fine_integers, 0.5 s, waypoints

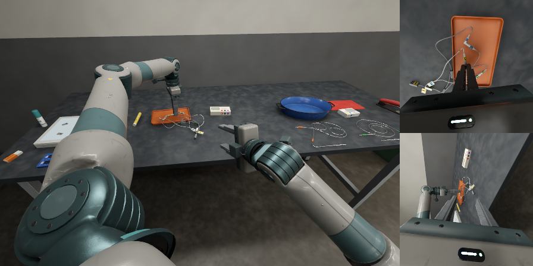R 480 369 1011, 31 86 -41, -16 -37 -91, 60. L 549 787 892, 1 0 -100, 34 94 0, 5. Camera 112 70 1388, 52 60 -61, 76 -65 0
47977,36928,101108,-19619,3728,-2068,6010,54883,78742,89201,5451,30856,39,508

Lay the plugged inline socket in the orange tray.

47973,36919,101114,-19622,3730,-2069,6010,54878,78740,89210,5450,30856,41,0
